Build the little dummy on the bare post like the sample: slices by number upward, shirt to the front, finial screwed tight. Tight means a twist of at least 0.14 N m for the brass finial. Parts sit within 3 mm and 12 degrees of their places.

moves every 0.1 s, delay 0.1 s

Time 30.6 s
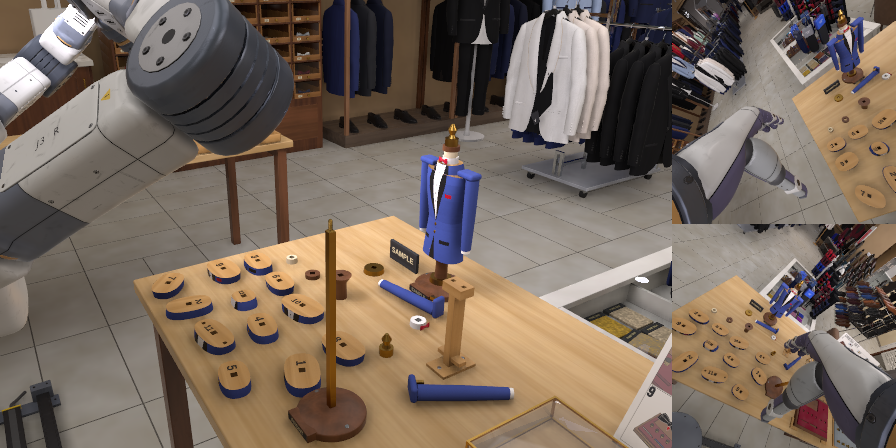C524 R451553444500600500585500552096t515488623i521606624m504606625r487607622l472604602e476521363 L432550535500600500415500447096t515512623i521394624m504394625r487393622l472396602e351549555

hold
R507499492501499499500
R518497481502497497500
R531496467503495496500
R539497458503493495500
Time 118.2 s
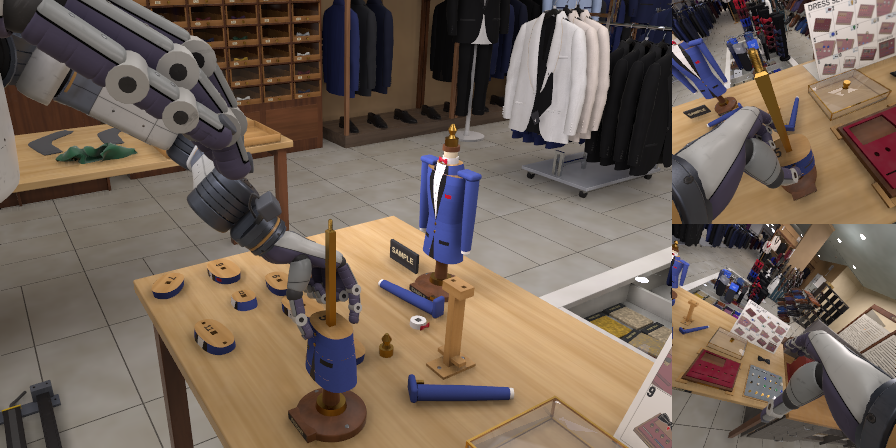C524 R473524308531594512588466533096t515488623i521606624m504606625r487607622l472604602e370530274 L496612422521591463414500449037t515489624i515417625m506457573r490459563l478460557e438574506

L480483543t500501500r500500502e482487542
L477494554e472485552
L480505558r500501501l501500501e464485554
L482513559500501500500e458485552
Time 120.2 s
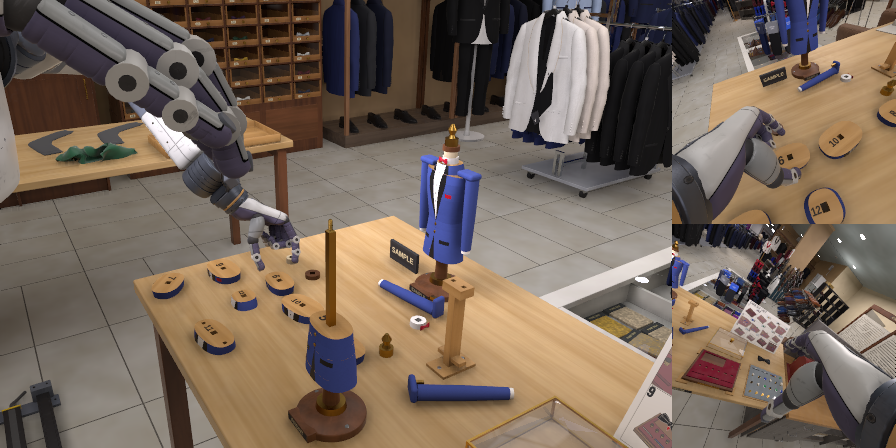C524 R473524309531594512588466533096t515488623i521606624m504606625r487607622l472604602e370530274 L470639515520590462412500453038t515490624i515417625m506457574r490460566l479461560e385543554

hold
hold
L501513500e506507498
L501525500t500495500i500505500
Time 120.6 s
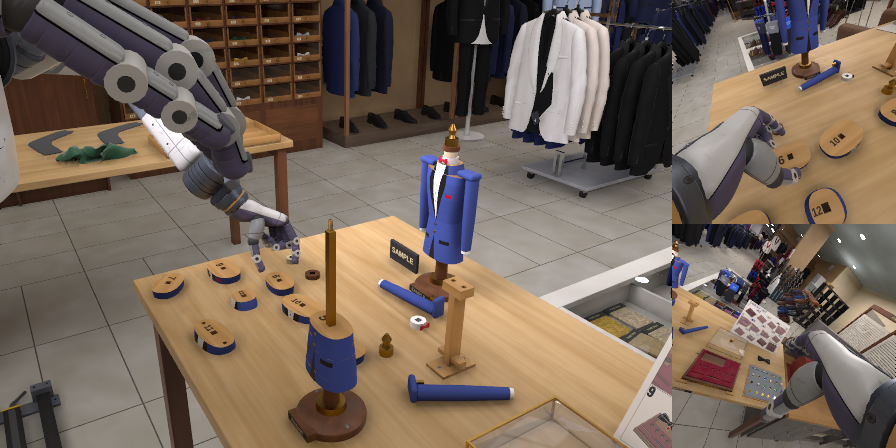C524 R473524308532594512588466533096t515488623i521606624m504606625r487607622l472604602e370529274 L470640515520591463412500453038t515490624i515417625m506457574r490460566l479461560e385543554

L501530500
L500523500t500495500i500505500
L500513500t500496500i500505500
Lt500501500i500505500
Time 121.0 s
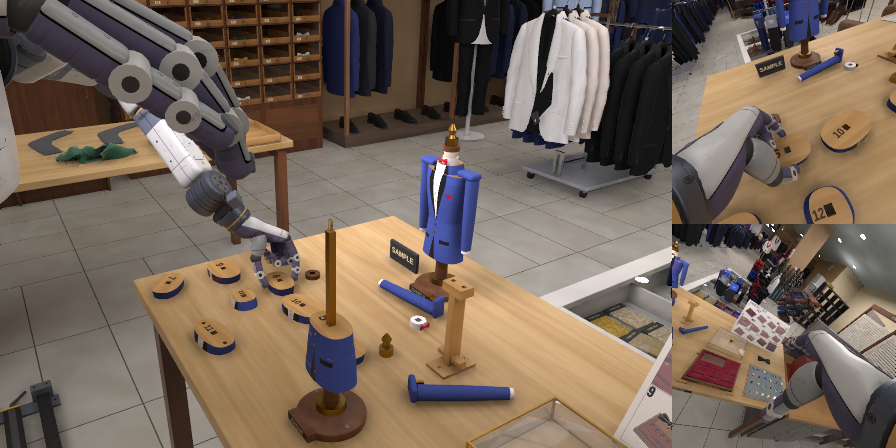C524 R474524309531594512588466533096t515488623i521606624m504606625r487607622l472604602e370530274 L470649515520590462412500453031t515485624i515423625m506457574r490460566l479461560e387550552

Lt500497500i500504500
Lt501489499i501510499m500500498r500499498l500499498
Lt501480497i502516497m500500497r500500497l501500497
Lt501479496i502518496m500500497r500500497l501500497
L500500500t501478496i502521495m500500497r500500497l501499497
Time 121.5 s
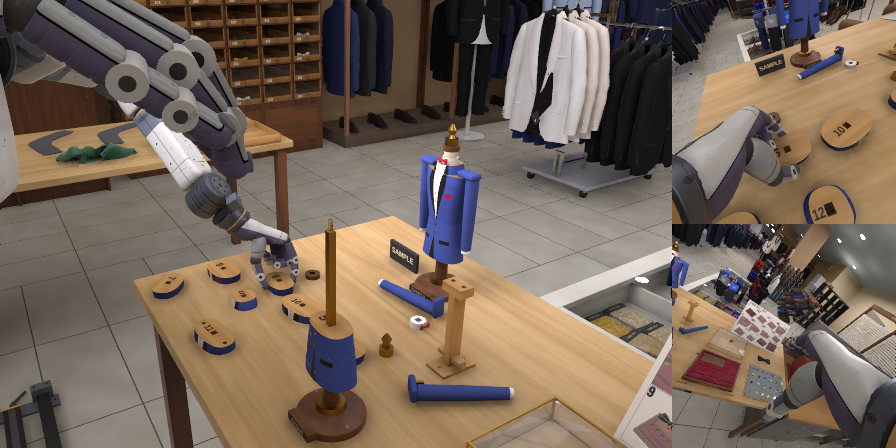C524 R473524309531594512588466533096t515488623i521606624m504606625r487607622l472604602e370530274 L470650515520591463412500453028t515484624i515425626m506457572r490460564l479461558e387550552

Lm500500497r500500497l501500497
Lm500500497r500500497l500500498
Lm500500497r500500497l500500498
hold
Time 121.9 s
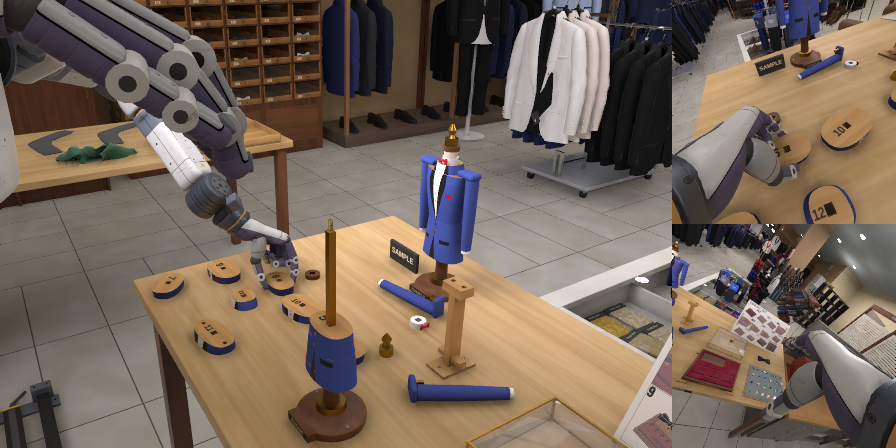C524 R473524309531594512588466533096t515488623i521606624m504606625r487607622l472604602e370530274 L470650515520591463412500453028t515484624i515425625m506456567r490460560l479460554e387550552

L500493498m500500497r500499498l500499498
L501480495
L504467487
L508461476500499500500m500499498r499499499l500499499
